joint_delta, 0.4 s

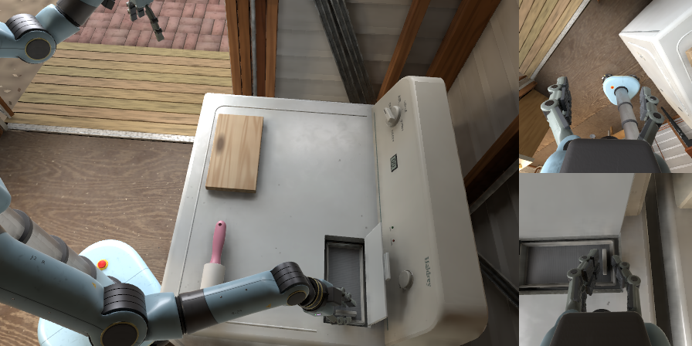R joints 21 38 54 15 -47 33, 529 -686 9, 44 -45 -78, -71 -70 0, 22. L joints 53 0 62 0 -114 0, 614 241 189, 0 0 -100, 0 -100 0, 104. Torso joints 627. Camera 244 -720 977, 33 40 -86, 77 -64 0

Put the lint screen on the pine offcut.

R516488463489525492500 L500500499500500500500
